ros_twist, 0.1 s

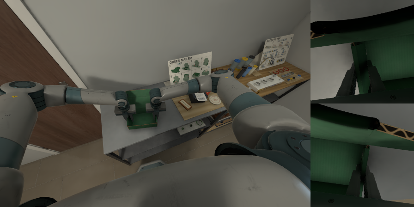R 486 -115 27, 0 0 -100, -13 -99 0, 9. L 512 77 28, 0 0 -100, -13 -99 0, 26. Base. Head -14 54. Camera 123 -19 736, 56 -14 -81, -25 -97 0

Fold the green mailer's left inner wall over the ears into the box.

right_twist: {linear: {x: 0.000, y: 0.000, z: 0.000}, angular: {x: 0.00, y: 0.00, z: 0.00}}
right_gripper: {position: 0.004}
left_twist: {linear: {x: 0.000, y: 0.000, z: 0.000}, angular: {x: 0.00, y: 0.00, z: 0.00}}
left_gripper: {position: 0.020}
cmd_vel: {linear: {x: 0.000, y: 0.000}, angular: {z: 0.00}}
head: {pan: 0.00, tilt: 0.00}
